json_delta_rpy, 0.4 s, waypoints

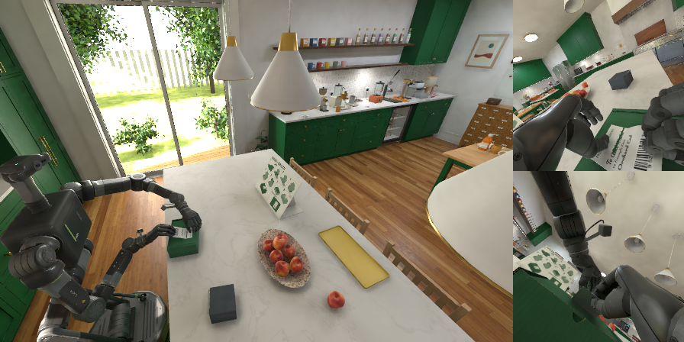R 470 -17 109, 91 -8 -41, 42 4 91, 0, tips 15 42 124, 21 54 125, 4 53 124, -12 49 121, -28 52 110. L 570 -41 100, 4 -49 -87, -52 73 -44, 28, tips 17 -27 124, 21 -70 125, 4 -70 125, -12 -71 121, -27 -73 109. Base. Camera 613 -997 1042, 30 80 -53, 93 -36 -1

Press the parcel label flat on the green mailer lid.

{"right": {"position": {"x": -0.2, "y": -0.2, "z": 0.5}, "thumb": {"thumb_x": 0.0, "thumb_y": 10.1, "thumb_z": -4.0}, "index": {"index_x": -0.2, "index_y": -8.2, "index_z": -3.4}, "middle": {"middle_x": 0.2, "middle_y": -5.3, "middle_z": -2.8}, "ring": {"ring_x": 0.0, "ring_y": -0.2, "ring_z": -0.1}, "little": {"little_x": -0.1, "little_y": 0.0, "little_z": 0.0}}, "left": {"position": {"x": -14.2, "y": -1.2, "z": -9.5}, "rotation": {"roll": 0.1, "pitch": 0.0, "yaw": 0.4}, "grip": 0.35, "thumb": {"thumb_x": -2.8, "thumb_y": 6.4, "thumb_z": 0.7}, "index": {"index_x": 0.0, "index_y": -0.1, "index_z": 0.0}, "middle": {"middle_x": 0.0, "middle_y": 0.1, "middle_z": 0.0}, "ring": {"ring_x": 0.0, "ring_y": -0.4, "ring_z": 0.0}, "little": {"little_x": 0.0, "little_y": 0.2, "little_z": 0.0}}, "base": {"forward": -0.4, "left": 0.0, "turn_left": 0.0}}
